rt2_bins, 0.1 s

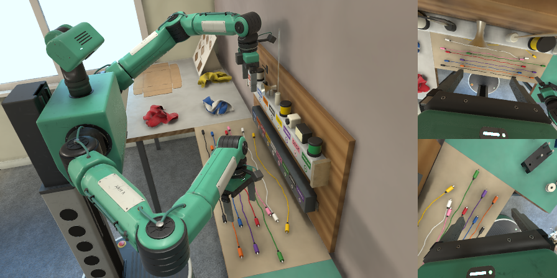R 507 -325 164, 4 -21 -98, -74 -66 11, 110. L 638 49 410, 0 0 -100, 0 -100 0, 110. Base. Camera 375 -1021 913, 7 83 -56, 98 -15 -10

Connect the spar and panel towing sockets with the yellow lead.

0 131 130 130 123 125 127 0 128 128 128 128 128 128 0 128 128 128
